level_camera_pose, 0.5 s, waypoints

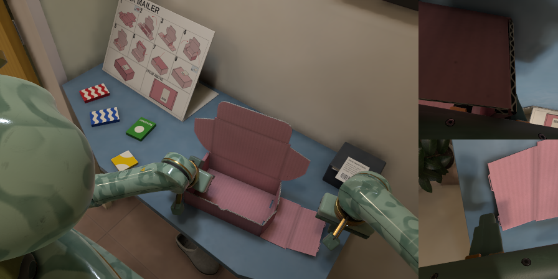R 319 708 363, 8 98 17, -89 -1 45, 0. L -1 738 534, 26 79 55, -87 -5 49, 30. Base. Camera 761, 2 74 67, 100 -3 0
R580677341508598517411499545000 L500684384526579555413495549030 B500500500

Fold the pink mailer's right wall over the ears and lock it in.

R579685340501598520411491546000 L500686384527578557413494549030
